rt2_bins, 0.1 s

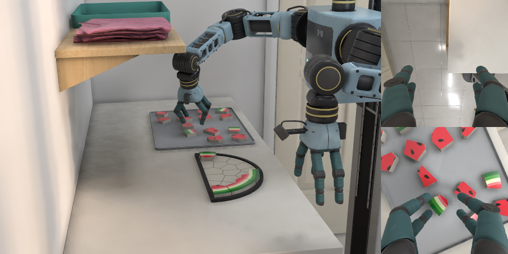R 431 -296 66, -14 -31 -94, -92 40 1, 47, tips 19 -32 131, 19 31 131, -19 32 131, -19 -32 131. L 281 480 162, 0 0 -100, 0 -100 0, 112, tips 19 66 131, 19 -66 131, -19 -66 131, -19 66 131. Base. Camera 637 1388 602, -11 -94 -32, -99 12 -2

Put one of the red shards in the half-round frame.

0 135 108 128 129 129 126 147 128 128 128 128 128 128 128 128 128 128 128 128 128 128 128 128 128 128 0 128 128 128 128 128 128 128 128 128 128 128 128 128 128 128
